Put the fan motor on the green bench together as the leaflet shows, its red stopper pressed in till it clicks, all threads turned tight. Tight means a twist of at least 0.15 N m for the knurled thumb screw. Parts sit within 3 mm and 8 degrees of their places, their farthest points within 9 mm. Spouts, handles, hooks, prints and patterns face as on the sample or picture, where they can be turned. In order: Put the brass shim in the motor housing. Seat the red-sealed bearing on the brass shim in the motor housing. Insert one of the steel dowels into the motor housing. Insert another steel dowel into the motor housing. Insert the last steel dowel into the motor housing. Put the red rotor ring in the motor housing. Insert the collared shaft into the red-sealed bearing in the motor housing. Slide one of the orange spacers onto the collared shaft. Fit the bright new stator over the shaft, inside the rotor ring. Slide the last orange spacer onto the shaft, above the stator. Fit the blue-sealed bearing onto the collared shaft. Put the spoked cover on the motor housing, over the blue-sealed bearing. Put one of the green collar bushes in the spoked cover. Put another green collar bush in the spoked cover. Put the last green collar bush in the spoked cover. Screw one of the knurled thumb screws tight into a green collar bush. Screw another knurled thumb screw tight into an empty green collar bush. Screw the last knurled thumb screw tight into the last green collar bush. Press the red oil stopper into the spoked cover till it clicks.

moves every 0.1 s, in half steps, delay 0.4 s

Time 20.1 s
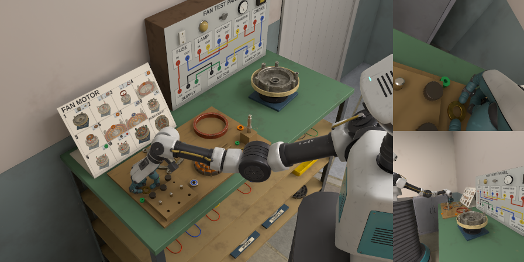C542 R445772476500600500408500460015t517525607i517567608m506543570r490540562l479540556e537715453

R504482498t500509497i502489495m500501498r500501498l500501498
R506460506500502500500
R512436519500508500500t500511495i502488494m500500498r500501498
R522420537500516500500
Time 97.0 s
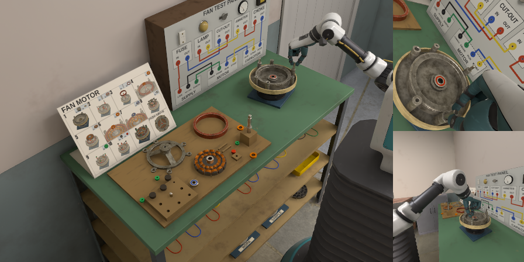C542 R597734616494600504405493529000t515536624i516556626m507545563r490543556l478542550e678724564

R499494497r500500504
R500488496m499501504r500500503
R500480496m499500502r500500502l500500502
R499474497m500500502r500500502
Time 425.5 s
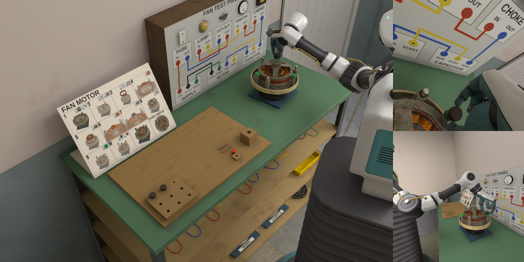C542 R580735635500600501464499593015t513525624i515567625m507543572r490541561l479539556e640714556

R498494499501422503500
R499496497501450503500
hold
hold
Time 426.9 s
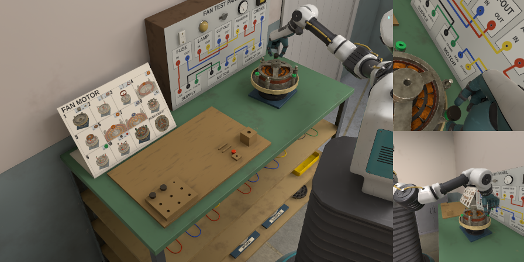C542 R580735635499600501404498528015t514526624i516568626m507544574r490540566l479539559e643702562

R502496497498562499500t501512496i502483495m500500499r500500499
R503496495500578500500t503524491i505471489m500500497r500500497l500501498
R503496495502584501500t506533484i507461481l501500497
R503496495502586501500m500500497r500500497l501500497
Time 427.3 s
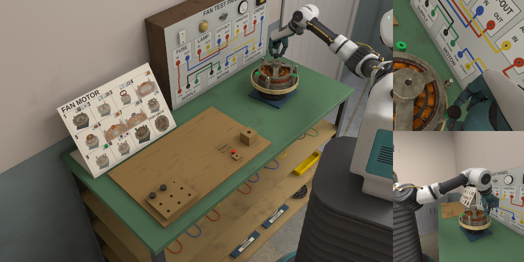C542 R580734635499600501405499531009t515530625i515565626m507544574r490540566l479539559e645702562

R505496496500586500500t511532485i507464482m500500497r500500497l501501497
R505494496498586499500t514531486m500500497r500500497l500500498
R505494496498588499500t517532486m500500497r500500497l500500498
R501494494500588500500t522533485i505468483m500500497r500501497l500500498
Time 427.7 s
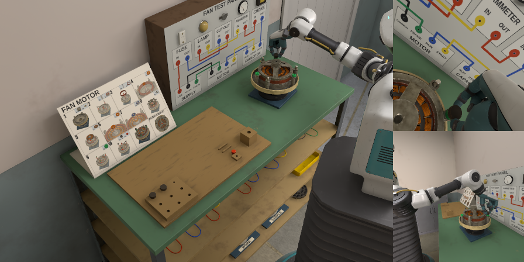C542 R580735635499600501435499576005t508533623i516563626m507544571r490540563l479539557e651706559

R501494494498584499500
R502492492498568499500t527533485i504471485m500500497r500501498l500501498
R503494495500500500500t530533485m500500497
Rt533533485r499501498l500501499
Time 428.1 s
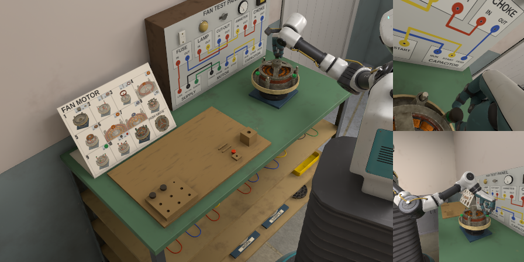C542 R580735635498600501488499599003t500533622i518559625m507544567r490540559l479539554e639715555

hold
hold
Rm500501499r500502499l500501499
hold
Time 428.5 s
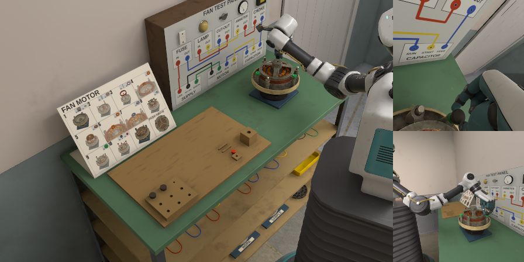C542 R581735635498600501517499599000t496535620i518555624m507544564r490541557l479540552e627718552

hold
hold
hold
hold
Rt517518496i501486494
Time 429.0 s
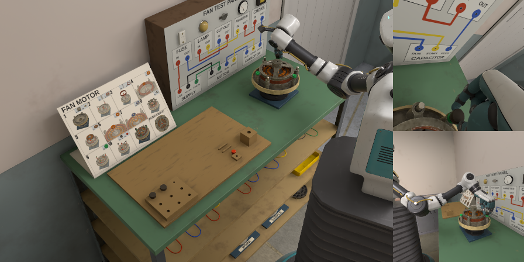C542 R581735635498600501509499600002t498534621i518556625m507545562r490543555l478542551e629718553

Rt500501500i500499500
Rt500498500i500502500
Rt501496500i499504500
Rt507490502i499509500m500499503r500499502l500499501
Rt514491503i498511500m500499506r500496504l501498505
R501496498t515495502i497509500r500499505l500499504
Rt511500501i498503500m500500506r500499503l501498504
R499498497500480500500t506502501m499500506r500501504l501499504
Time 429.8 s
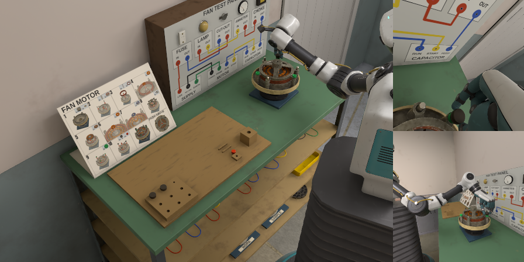C542 R581735635498600501510499600006t496531621i518559625m507545562r490543555l478542551e629718553

R501496498503442499500i500498501m500500502r500500504l501499504
R504496498503414499500i500499500m500500502l500501503
R504494498503402499500i500499500m500500502r500500502l500500502
R502494497502404501500t500501500
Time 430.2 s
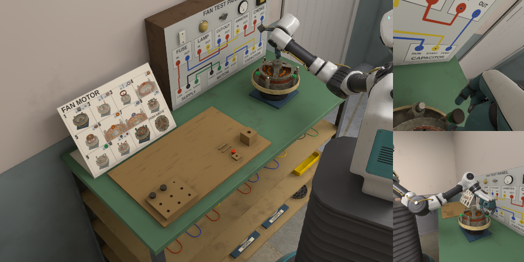C542 R581735635498600501510499600018t510523624i516570625m507544568r490541560l478540555e628717553

R501494498502408501500r500499501
R500494500502414501500r500499501
R499494502503416499500t498502499
R500494500503420499500
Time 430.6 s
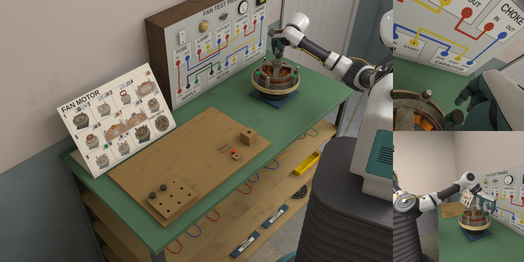C542 R581735635499600501461498592017t515524625i515568625m507544573r490541564l478539559e645712557

R500494500502442501500t496504499
Rt494505499
hold
Rt495505499
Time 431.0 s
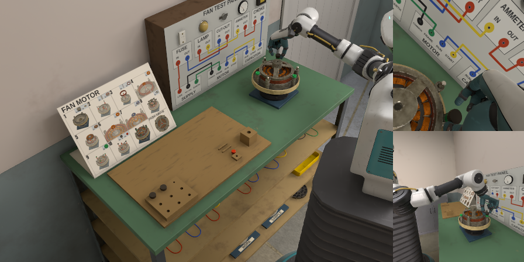C542 R581735635499600501415498552018t518523625i515569625m506544574r490540566l478539560e650703561

Rt495506499
Rt495506499
R498492499t495506499
R498486499
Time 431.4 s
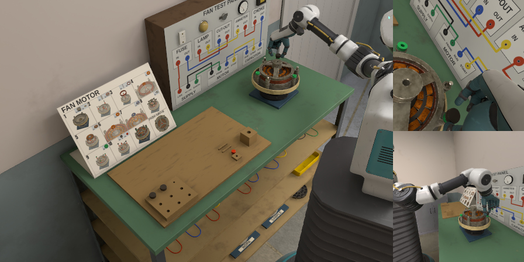C542 R581735635498600501404498529018t517523625i515569625m506544574r490540566l478539560e645702562

R498478499t495507498
R498464499t495507498
R498458496
R499464494t500504499
R500478496t503498501
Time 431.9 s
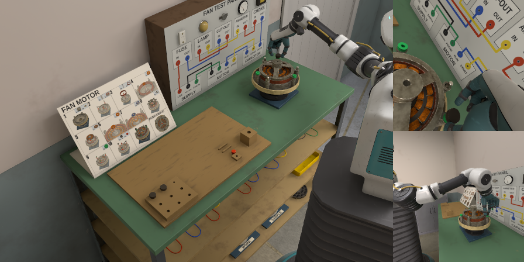C542 R581734635498600501404498529018t516524625i515569625m506544574r490540566l478539560e645702562

R502488497t504496501
R502494497t503496501
hold
hold
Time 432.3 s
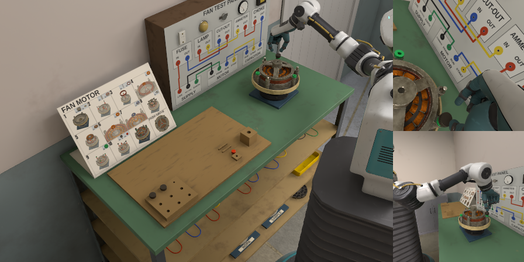C542 R580728635498600501404498529011t511530623i515569625m506544574r490540566l478539560e644700563

hold
hold
hold
R500496496
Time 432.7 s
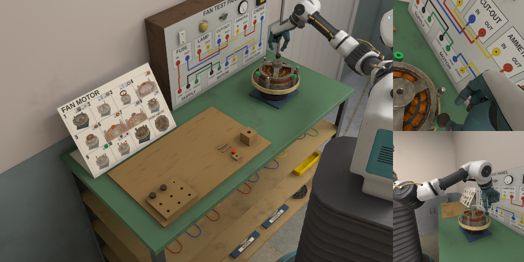C542 R581727635498600501404498529015t515526624i515569625m506544574r490540566l478539560e644699563

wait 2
R506504494499500497500
R511512490
R510518492499500497500
R508522495
R503522495
R500520496
R500508496
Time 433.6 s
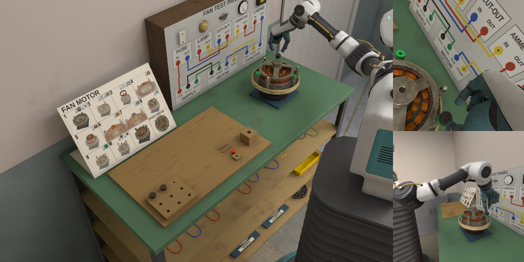C542 R581729635499600501404499529015t515526624i515569625m506544574r490540566l478539560e645700563

hold
R502496497500500500500
hold
hold
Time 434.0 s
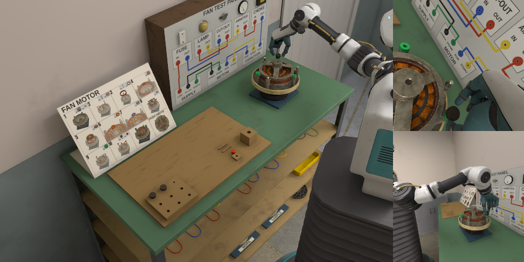C542 R582733635500600501404500529015t515526624i515569625m506544574r490540566l478539560e646701562

R502496497t501505500i500495500
R504496498
Rt500504500i500495500
R502496497500504500500t500499500
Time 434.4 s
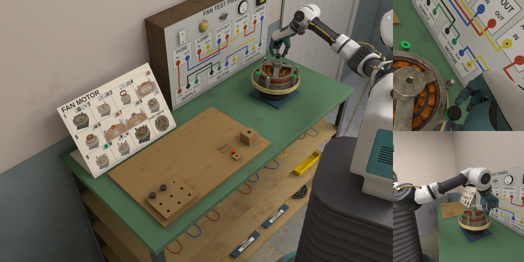C542 R582734635500600500404500529015t515526624i515569625m506544574r490540566l478539560e646701562

R502496497500532500500t501511497i502487496m500500499r500500499l500501499
R503496495500562500500t502524491i504475490m500500497r500500497l501500497
R503496495500578500500t504534485i506468484l501500497
R503496495500582500500m500500497r500500497l501501497
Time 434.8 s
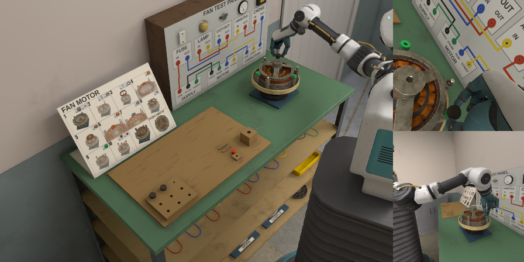C542 R582734635500600500404500529010t515529624i515565626m506544574r490540566l478539560e646701562

R504496498500586500500m500500497r500500497l501501497
R505496496500586500500t512531486m500500497
R505494496501588498500m500500497r500500497l500500498
R505494496501586498500t518531487i505471486m500500497l500500498
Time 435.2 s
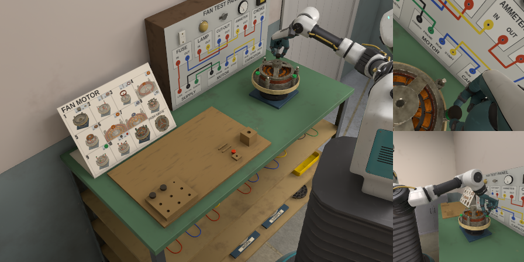C542 R582735634500600500424500565007t510532623i516563625m506544571r490540563l479539557e653703560

R503494495501568498500t521531487m500500497r500501497l500500498
R501492494501546498500t525531486i504474487m500500497l500501498
R502492492499534497500
R503494495500494500500t519528489i504474487m500501498r499501499l500501499
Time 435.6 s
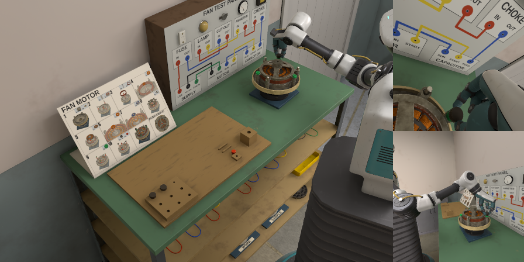C542 R583735634499600500474500597004t501533622i517560624m506544567r490540560l479540554e646712557

hold
hold
Rr500501499l500501499
hold
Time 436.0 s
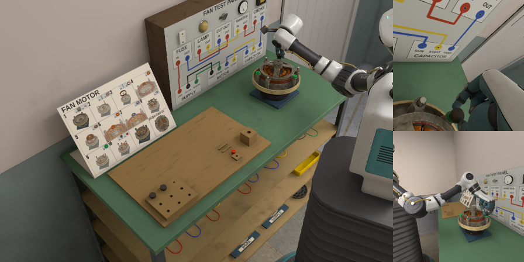C542 R582735635499600501503500600000t498535620i518558623m507544564r490541557l479541552e634717554

hold
hold
hold
hold
Rt519527491r500501500
